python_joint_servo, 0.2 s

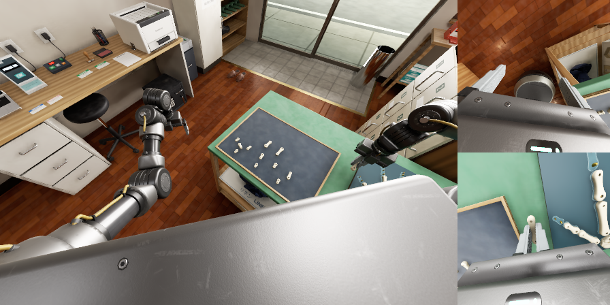R joints 93 92 -118 104 -66 -6 -26, 295 -612 70, 0 0 -100, -80 -60 0, 10. L joints 38 -10 1 74 -21 -113 24, 614 154 70, 0 0 -100, 0 -100 0, 110. Torso joints 762. Base. Camera 116 -14 662, 50 -10 -86, -20 -98 0
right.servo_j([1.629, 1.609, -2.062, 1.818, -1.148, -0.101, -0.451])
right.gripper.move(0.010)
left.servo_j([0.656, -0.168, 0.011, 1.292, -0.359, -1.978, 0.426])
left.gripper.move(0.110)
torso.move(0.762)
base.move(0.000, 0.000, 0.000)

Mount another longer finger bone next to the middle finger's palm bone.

right.servo_j([1.733, 1.738, -2.123, 1.691, -1.184, -0.077, -0.708])
right.gripper.move(0.000)
left.servo_j([0.656, -0.168, 0.010, 1.291, -0.359, -1.976, 0.427])
